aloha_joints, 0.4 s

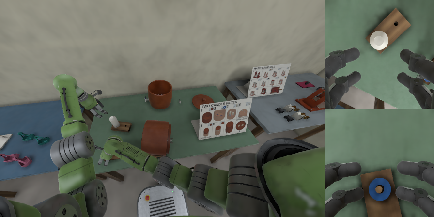R joints -54 19 21 50 33 -71 84, 404 333 26, 13 51 -85, 97 -24 0, 41, tips 18 -29 131, 18 28 131, -18 28 131, -18 -29 130. L joints 17 19 71 21 63 -134 64, 615 304 246, 13 -19 -97, -89 -46 -3, 52, tips 18 34 147, 18 -34 147, -18 -35 146, -18 34 147. Torso joints 737. Base. Head -10 50. Camera 110 -11 799, 63 -11 -77, -17 -98 0
[0.297, 0.336, 1.231, 0.362, 1.104, -2.345, 1.120, 0.41, 0.018, 0.034, 0.147, 0.018, -0.034, 0.147, -0.018, -0.035, 0.146, -0.018, 0.034, 0.147, -0.944, 0.325, 0.366, 0.881, 0.570, -1.241, 1.465, 0.33, 0.018, -0.029, 0.131, 0.018, 0.028, 0.131, -0.018, 0.028, 0.131, -0.018, -0.029, 0.130, 0.737, 0.000, 0.000, 0.000, -0.176, 0.872]

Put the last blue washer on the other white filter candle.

[0.297, 0.336, 1.231, 0.361, 1.104, -2.345, 1.120, 0.42, 0.018, 0.034, 0.147, 0.018, -0.034, 0.147, -0.018, -0.035, 0.147, -0.018, 0.034, 0.147, -0.945, 0.328, 0.361, 0.878, 0.568, -1.233, 1.462, 0.28, 0.018, -0.025, 0.131, 0.018, 0.024, 0.131, -0.018, 0.024, 0.131, -0.018, -0.025, 0.130, 0.737, 0.000, 0.000, 0.000, -0.176, 0.872]
